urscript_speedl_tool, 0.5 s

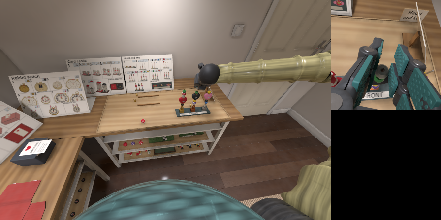R 202 404 627, 8 67 74, 99 3 -14, 19. Base. Head -7 45. Camera 651, 0 71 71, 100 0 0

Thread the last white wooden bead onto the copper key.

speedl(in_tool([-0.024, 0.001, 0.021, 0.00, 0.00, 0.00]), a=5)
rq_move(224)
set_base([0.000, 0.000, 0.000])
set_head([0.00, 0.00])
